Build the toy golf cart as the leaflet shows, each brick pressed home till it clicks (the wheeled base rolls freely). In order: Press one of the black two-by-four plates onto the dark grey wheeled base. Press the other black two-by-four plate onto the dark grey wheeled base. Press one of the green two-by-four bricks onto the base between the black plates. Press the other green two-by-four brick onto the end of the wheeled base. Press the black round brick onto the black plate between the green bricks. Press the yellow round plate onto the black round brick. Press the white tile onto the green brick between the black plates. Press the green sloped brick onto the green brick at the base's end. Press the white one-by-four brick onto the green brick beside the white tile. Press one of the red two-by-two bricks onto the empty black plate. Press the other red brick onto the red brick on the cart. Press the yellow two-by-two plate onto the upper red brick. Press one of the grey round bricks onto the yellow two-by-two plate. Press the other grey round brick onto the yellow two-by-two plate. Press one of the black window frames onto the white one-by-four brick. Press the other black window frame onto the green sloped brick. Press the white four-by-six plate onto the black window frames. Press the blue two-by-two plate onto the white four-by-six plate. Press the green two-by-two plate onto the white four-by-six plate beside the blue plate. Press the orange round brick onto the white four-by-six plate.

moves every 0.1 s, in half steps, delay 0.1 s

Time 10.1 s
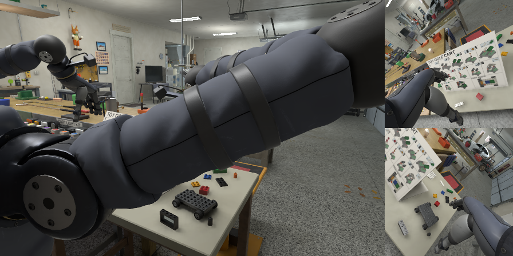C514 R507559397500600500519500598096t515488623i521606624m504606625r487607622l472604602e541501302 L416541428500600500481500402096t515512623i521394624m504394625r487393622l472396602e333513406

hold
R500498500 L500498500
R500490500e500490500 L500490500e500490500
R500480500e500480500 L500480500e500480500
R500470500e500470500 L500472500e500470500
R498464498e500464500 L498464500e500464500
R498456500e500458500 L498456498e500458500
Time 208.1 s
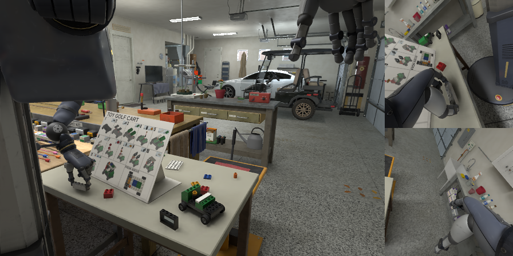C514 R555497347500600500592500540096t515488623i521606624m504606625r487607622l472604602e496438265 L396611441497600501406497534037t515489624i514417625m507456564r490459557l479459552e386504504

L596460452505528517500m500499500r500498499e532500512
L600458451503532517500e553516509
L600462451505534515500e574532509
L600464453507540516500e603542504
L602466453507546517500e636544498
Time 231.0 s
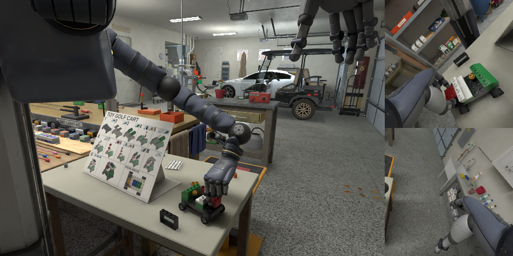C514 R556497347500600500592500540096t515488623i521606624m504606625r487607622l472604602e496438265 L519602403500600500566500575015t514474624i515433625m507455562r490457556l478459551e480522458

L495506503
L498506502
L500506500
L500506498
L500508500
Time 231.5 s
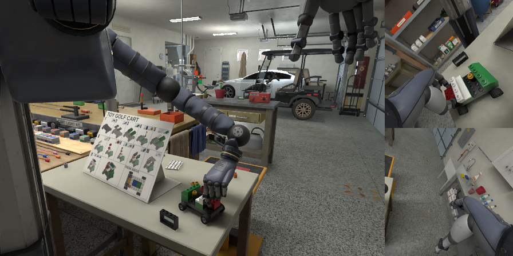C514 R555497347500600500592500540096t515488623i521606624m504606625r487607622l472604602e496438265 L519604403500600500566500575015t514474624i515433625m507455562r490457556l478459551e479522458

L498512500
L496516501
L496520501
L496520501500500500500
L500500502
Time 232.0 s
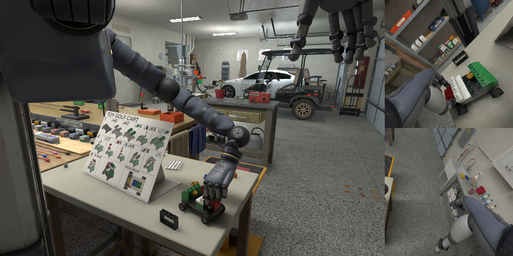C514 R555497347500600500592500540096t515488623i521606624m504606625r487607622l472604602e496438265 L519605403500600500566500575015t514474624i515433625m507455562r490457556l478459551e479523457

hold
L500502500
hold
hold
hold
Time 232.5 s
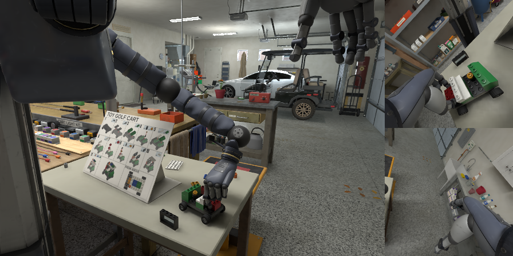C514 R556497347500600500592500540096t515488623i521606624m504606625r487607622l472604602e496438265 L519604403500600500566500575015t514474624i515433625m507455562r490457556l478459551e479523457

L498498500
L498496500
hold
hold
hold
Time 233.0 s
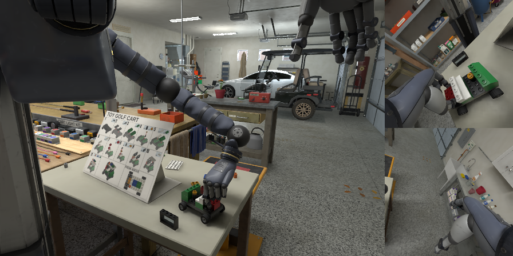C514 R556497347500600500592500540096t515488623i521606624m504606625r487607622l472604602e496438265 L518604403500600500566500575015t514474624i515433625m507455562r490457556l478459551e479523458

L500498500
L500500500
L500504500
L498508500
L498510500
L498514502
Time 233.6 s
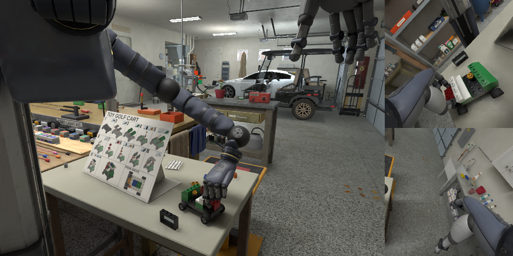C514 R556497347500600500592500540096t515488623i521606624m504606625r487607622l472604602e496438265 L519604403500600500566500575015t514474624i515433625m507455562r490457556l478459551e479523457

L496518501
L496524501
L493528503
L500500502
hold
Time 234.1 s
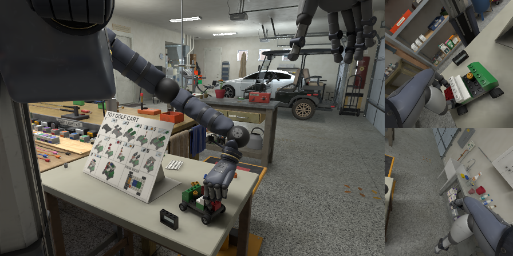C514 R555497347500600500592500540096t515488623i521606624m504606625r487607622l472604602e496438265 L519605403501600500566499575015t513474623i515434625m507455562r490457556l478459551e479523457

L502502500
hold
hold
hold
L496498501
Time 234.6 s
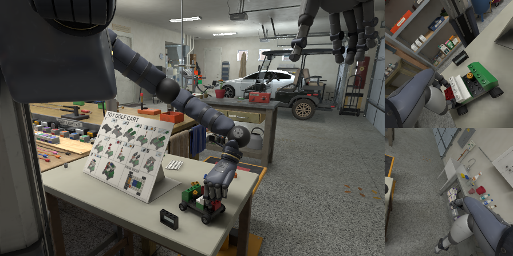C514 R555497347500600500592500540096t515488623i521606624m504606625r487607622l472604602e496438265 L519605403500600500566500575015t514474624i515433625m507455562r490457556l478459551e479523457

L496496499
L500496500
hold
hold
hold
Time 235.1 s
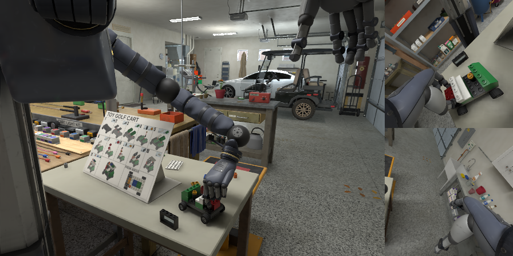C514 R556497347500600500592500540096t515488623i521606624m504606625r487607622l472604602e496438265 L518604403500600500566500575015t514474624i515433625m507455562r490457556l478459551e479523458

hold
Lt502481495i503518494
Lt501494499i501506499
Lt500501500i500499500
Lt500502500i500498500
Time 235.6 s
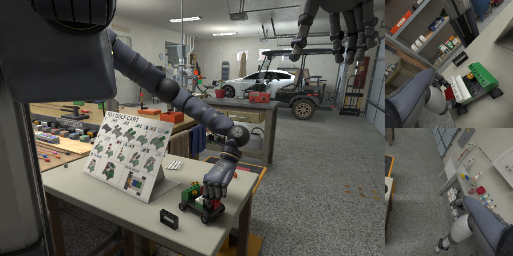C514 R556497347500600500592500540096t515488623i521606624m504606625r487607622l472604602e496438265 L518604403500600500566500575016t514475624i515433625m507455562r490457556l478459551e479523458

Lt500503500i500497500
Lt500504500i500496500
Lt501506500i500494500m500501505r500502504l500500503
Li500495500m500502507r500501503l500501503
Lm499501508r500502506l501502506
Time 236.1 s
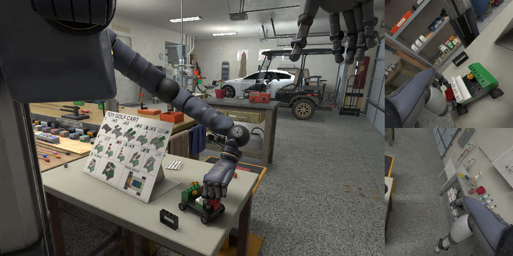C514 R556497347500600500592500540096t515488623i521606624m504606625r487607622l472604602e496438265 L518604403500600500566500575022t514479624i515428625m507455562r490457556l478459551e479523458

Lm499500506r500501504l501501503
Lm500500505r500500504l500500503
Lm500500503r500500502l500500502
Lr500500502
Lr500500502l501500501
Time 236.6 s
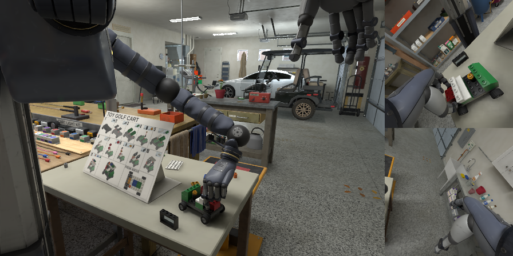C514 R556497347500600500592500540096t515488623i521606624m504606625r487607622l472604602e496438265 L518604403500600500566500575027t515483624i515424625m506457574r490459564l478460558e479523458

L500498500r500500502l501500501
L500492500
L500482502r500501501
L500464502
L500444502500498500500
L499416506e505462543
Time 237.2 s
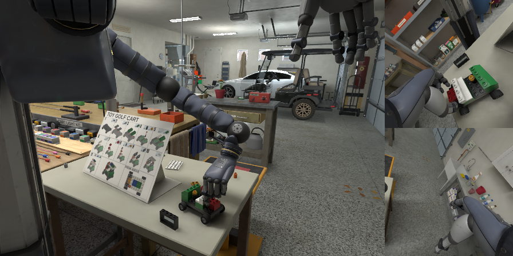C514 R556497347500600500592500540096t515488623i521606624m504606625r487607622l472604602e496438265 L518600403500600500566500575028t515483624i515424625m506457574r490460566l479461559e479522460

L500392510500496500500e507450552
L502384521500490500500e500448559
L500392535500484502500e489454563
L498428567500474502500e469466574
L497468597500466500500
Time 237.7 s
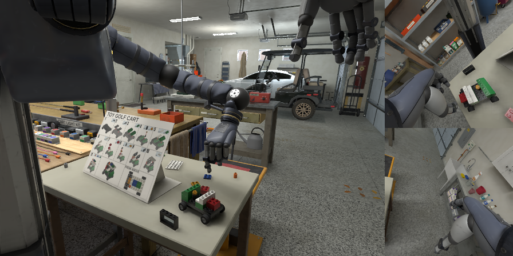C514 R556497347500600500592500540096t515488623i521606624m504606625r487607622l472604602e496438265 L519572408500600500560500580028t515483624i515424625m506457574r490460566l479461559e478509475

L490504612500464500500
L483532609500468502500
L481564586498478502500
L483592560500488500500e463528512
L490610535502494500500e484536489
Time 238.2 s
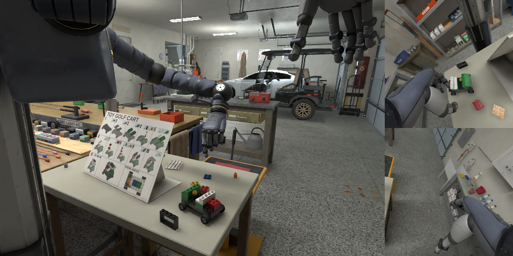C514 R555497347500600500592500540096t515488623i521606624m504606625r487607622l472604602e496438265 L516575435500600499535501594028t515483624i515424625m506457574r490460566l479461559e461510493

L495612515e497544473
L497598506e502542468
L499578504500500498500e503534470
L500554502
L498534500
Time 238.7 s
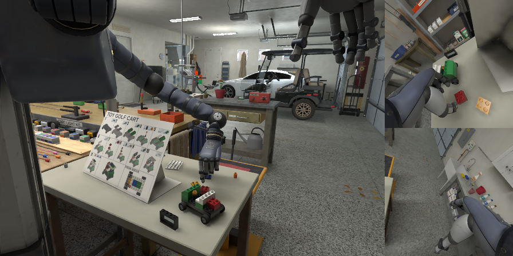C514 R556497347500600500592500540096t515488623i521606624m504606625r487607622l472604602e496438265 L514602440500600500532500595028t515483624i515424625m506457574r490460566l479461559e460520487

L500516500
L500504500
hold
hold
L498506502
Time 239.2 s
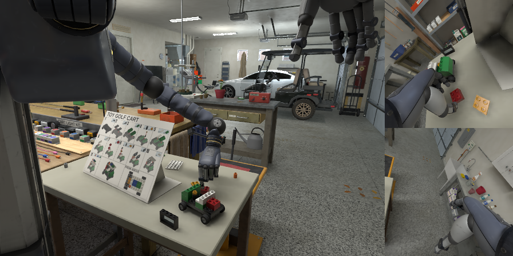C514 R556497347500600500592500540096t515488623i521606624m504606625r487607622l472604602e496438265 L514607440500600500532500595028t515483624i515424625m506457574r490460566l479461559e460522485

L498512502
L498518502
L498522500
L498522500
L500518500
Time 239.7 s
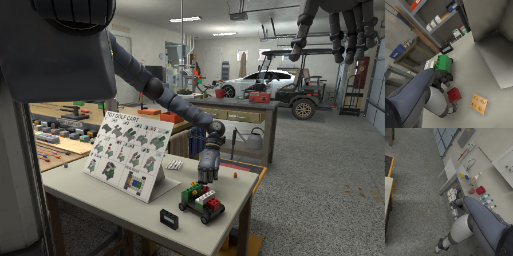C514 R555497347500600500592500540096t515488623i521606624m504606625r487607622l472604602e496438265 L513611440500600500532500595028t515483624i515424625m506457574r490460566l479461559e460524483

L500510500
L500504500500502500500
hold
hold
Lt500496500i500504500
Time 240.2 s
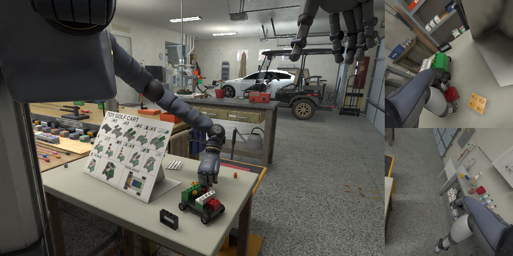C514 R555497347500600500592500540096t515488623i521606624m504606625r487607622l472604602e496438265 L513613440500600500533500594028t515483624i515424625m506457574r490460566l479461559e461525481

Lt500495500i500505500
Li500505500
Lt500497500i500505500
Lt500497500i500505500
Lt500497500i500505500
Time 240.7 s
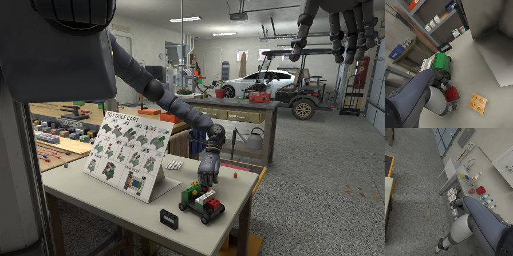C514 R556497347500600500592500540096t515488623i521606624m504606625r487607622l472604602e496438265 L513613440500600500533500594019t515478624i515430625m506457574r490460566l479461559e461525481

Lt500497500i500505500
Li501504499
Lt501487497i502513496m500500498r500500498l500500499
Lt502478494i503522493m500500497r500500497l500500497
Lt502475492i503523492m500500497r500500497l501500497
Lt503474492i504524491m500500497r500500497
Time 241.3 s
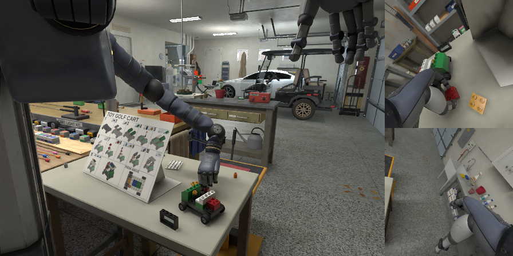C514 R556497347500600500592500540096t515488623i521606624m504606625r487607622l472604602e496438265 L513613440500600500533500594015t515476624i515434625m506457572r490460564l478461558e461525481

Lm500500497r500500497l501499498
Lm500500497r500500497l500500498
Lm500500497r500500497l500500498
Lm500500497r500499497l500500498
L500492500
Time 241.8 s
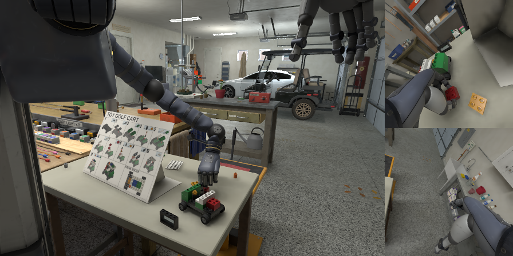C514 R556497347500600500592500540096t515488623i521606624m504606625r487607622l472604602e496438265 L513613440500600500533500594015t515475624i517434625m506456567r490460560l479460554e461525481

L500482498m500500497r500499498l500499498
L500466498
L501448494500502500500
L504420478500506500500m500499499r500499499l500499499e507462528
L506400456500512500500e519454522
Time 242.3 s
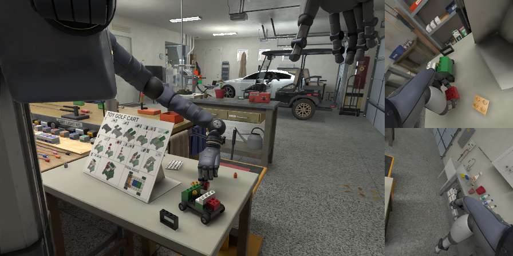C514 R556497347500600500592500540096t515488623i521606624m504606625r487607622l472604602e496438265 L514606439500600500534500594015t515475624i517434625m506456564r490459557l478459552e460523485

L508408428500522500500e538466494
L513432403500528500500t504475492r499499499e555482463
L516468385500532502500e567498431
L516498383500534502500e567508410
L514522409500526500500e549514415
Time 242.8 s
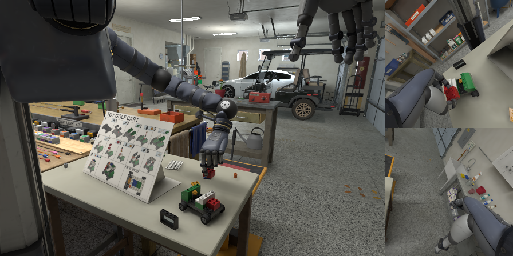C514 R555497347500600500592500540096t515488623i521606624m504606625r487607622l472604602e496438265 L516586418500600500553500585015t515475624i517434625m506455563r490458556l478458551e471515479

L508534443498516498500
L501532472498510500500
L499522492
L500512500
L500508500
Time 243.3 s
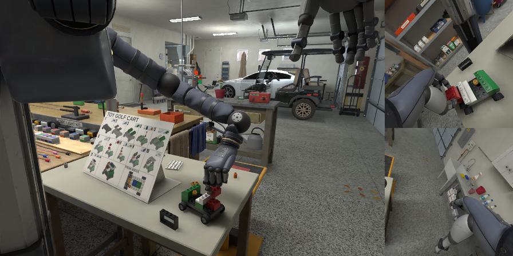C514 R555497347500600500592500540096t515488623i521606624m504606625r487607622l472604602e496438265 L519593403500600500565500576015t516475624i517434625m506455563r489458556l478458551e479519464

hold
hold
hold
hold
hold
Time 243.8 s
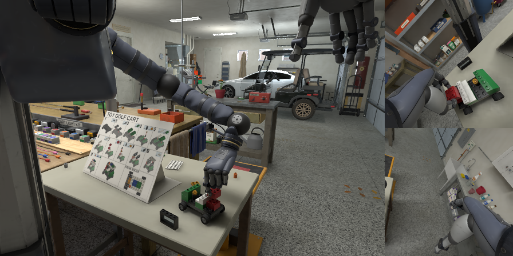C514 R556497347500600500592500540096t515488623i521606624m504606625r487607622l472604602e496438265 L519594403500600499565500576015t516475624i517434625m506455563r489458556l478458551e479519463

hold
L500502498
L500504498502504500500
L500506498
L502508500
L500510500
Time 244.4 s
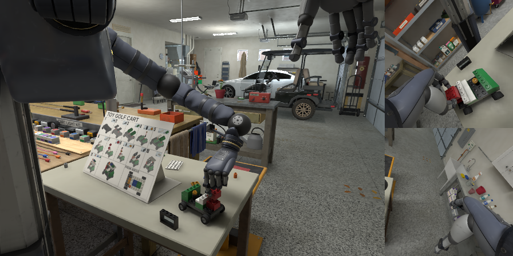C514 R556497347500600500592500540096t515488623i521606624m504606625r487607622l472604602e496438265 L519595403500600500566500575015t516475624i517434625m506455563r489458556l478458551e479520462

L500508500
L498508500
L496506501
L496506501t504475492i502524491r500499500
L498506500
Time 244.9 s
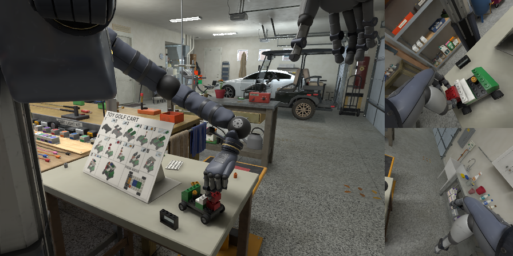C514 R556497347500600500592500540096t515488623i521606624m504606625r487607622l472604602e496438265 L519597403500600500566500575015t516475624i517434625m506455563r489458556l478458551e479521461

L498506500
L498506500
L498510500
L498514500
L498518502
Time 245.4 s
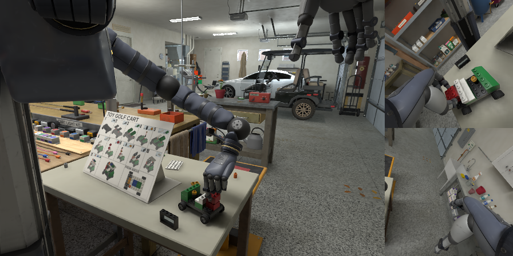C514 R555497347500600500592500540096t515488623i521606624m504606625r487607622l472604602e496438265 L519598403500600500566500575015t518475624i515435625m506455563r490457556l478458551e479521461

L496522501
L496526501t500475492
L500498502
L502494502
hold
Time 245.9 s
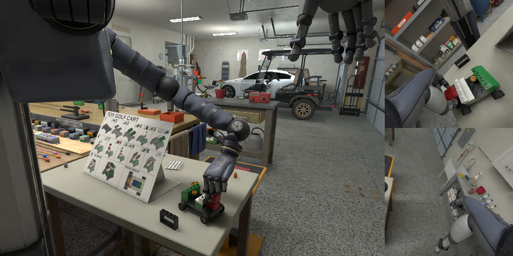C514 R555497347500600500592500540096t515488623i521606624m504606625r487607622l472604602e496438265 L518599403500600500566500575015t517476624i515435625m506455563r490457556l478458551e479522460

hold
hold
hold
L498496500
L500494502
